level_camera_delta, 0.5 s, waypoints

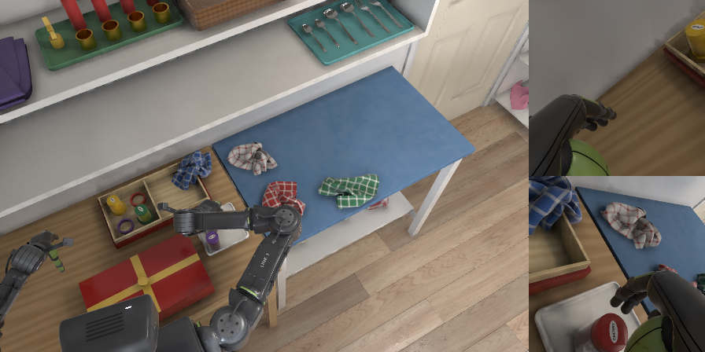R -239 1325 677, -1 100 1, 47 0 88, 62, tips 15 8 124, 24 85 126, 6 86 125, -10 40 66, -21 39 60. L -704 1269 542, 0 100 0, 44 0 -90, 96, tips 15 12 123, 21 -106 124, 4 -106 125, -13 -107 122, -28 -104 102. Base. Camera 2206, -3 84 54, 100 4 0

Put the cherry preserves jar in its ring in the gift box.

R501515501500500500499t500503500i500498500m500498500r500500500l501500499 L500500500500500500500
